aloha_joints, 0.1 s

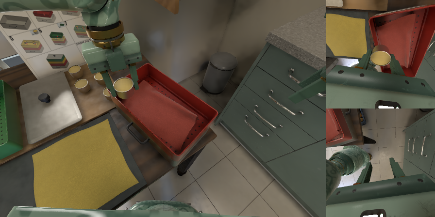R joints 117 77 -86 128 139 -112 44, 414 -307 991, 12 13 -99, 71 -71 -1, 51. L joints 118 35 -98 110 145 -103 131, 437 113 955, -17 -7 -98, 43 -90 -1, 50. Torso joints 228. Base. Head 2 57. Camera 185 3 1248, 55 2 -84, 4 -100 0
[2.060, 0.607, -1.711, 1.919, 2.523, -1.803, 2.284, 0.45, 2.044, 1.343, -1.505, 2.235, 2.430, -1.957, 0.771, 0.46, 0.228, 0.000, 0.000, 0.000, 0.036, 0.993]

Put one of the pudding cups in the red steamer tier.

[2.066, 0.512, -1.704, 1.922, 2.509, -1.761, 2.330, 0.38, 2.044, 1.344, -1.505, 2.235, 2.430, -1.956, 0.770, 0.46, 0.228, 0.000, 0.000, 0.000, 0.037, 0.993]
